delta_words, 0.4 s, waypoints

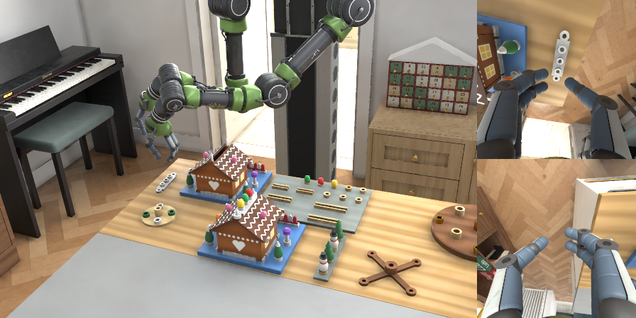R -386 837 1790, -18 98 -11, 92 13 -38, 25, tips 0 -21 146, 12 21 147, -12 21 147. L -308 840 1602, 4 100 5, -96 2 29, 25, tips 0 21 146, 12 -21 146, -12 -20 147. Base. Camera 951, -3 48 88, 100 7 0

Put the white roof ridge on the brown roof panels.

R right 0 open 1t500500500i500500500m500501500 L left 10 down 64 away 2 tipnear 4 cw 4 tipright 2 open 1t500500500i500500500m500499500 B500500500
